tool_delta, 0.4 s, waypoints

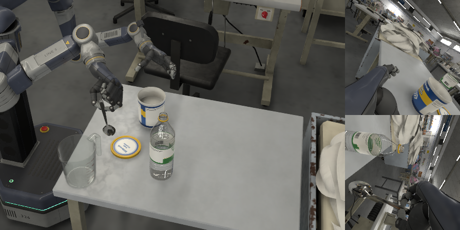R -164 896 1006, -22 55 -81, 96 0 -27, 0, tips 18 35 106, 19 54 108, 7 45 63, -10 43 56, -22 42 51. L -25 1109 1488, -14 31 -94, -99 0 14, 96, tips 15 25 115, 21 -119 116, 4 -119 117, -13 -120 113, -28 -115 94. Camera 1209, 3 67 74, 100 -4 0

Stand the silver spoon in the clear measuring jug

R481403538497494497501t501509494i501495498m500500500r500500500l500500500 L500500500t500500500i500500500r500500500l500498499
